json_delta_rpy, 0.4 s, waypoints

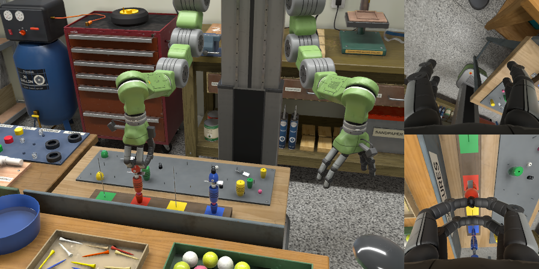R 616 -225 167, -1 0 -100, -100 2 1, 5, tips 19 -11 131, 18 10 131, -18 5 129, -18 -5 129. L 538 366 162, 0 0 -100, 53 -85 -1, 126, tips 18 74 147, 18 -74 147, -18 -74 147, -18 74 147. Base. Camera 1589 222 871, -84 -22 -50, -24 97 -2

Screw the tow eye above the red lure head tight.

{"right": {"position": {"x": 14.7, "y": -9.3, "z": 0.9}, "rotation": {"roll": -0.2, "pitch": -0.3, "yaw": -53.8}, "grip": 0.00, "thumb": {"thumb_x": -0.1, "thumb_y": 13.7, "thumb_z": -9.4}, "index": {"index_x": 0.0, "index_y": -21.6, "index_z": -14.5}, "middle": {"middle_x": 0.0, "middle_y": -19.0, "middle_z": -14.1}, "ring": {"ring_x": 0.0, "ring_y": 18.0, "ring_z": -13.0}}, "left": {"position": {"x": -0.1, "y": -0.1, "z": 0.1}}, "base": {"forward": 0.1, "left": -0.1, "turn_left": 0.0}}
